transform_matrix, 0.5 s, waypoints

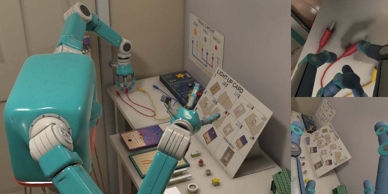R 438 -194 432, 32 94 -11, 94 -33 -12, 126, tips 0 -73 123, 72 0 123, 0 72 123, -72 0 123. L 217 678 33, 2 -13 -99, -11 99 -13, 12, tips 0 42 123, 15 0 123, 0 17 79, -15 0 123. Base. Camera 290 -1390 1159, 1 87 -50, 100 -2 -2
right matrix: 0.149 0.936 0.320 0.438 0.068 -0.333 0.941 -0.194 0.986 -0.119 -0.113 0.432; gripper: 0.126; thumb: 0.000 -0.073 0.123; index: 0.072 0.000 0.123; middle: 0.000 0.072 0.123; ring: -0.072 0.000 0.123
left matrix: -0.994 -0.107 0.025 0.217 -0.110 0.986 -0.129 0.678 -0.010 -0.131 -0.991 0.033; gripper: 0.012; thumb: 0.000 0.042 0.123; index: 0.015 0.000 0.123; middle: 0.000 0.017 0.079; ring: -0.015 0.000 0.123
base: 0.000 0.000 0.000

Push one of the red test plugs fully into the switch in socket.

right matrix: 0.150 0.936 0.320 0.437 0.068 -0.333 0.941 -0.195 0.986 -0.119 -0.114 0.432
left matrix: -0.994 -0.108 0.025 0.221 -0.110 0.986 -0.129 0.684 -0.011 -0.131 -0.991 0.029; thumb: 0.000 0.043 0.123; middle: 0.000 0.017 0.080
base: 0.000 0.000 0.001
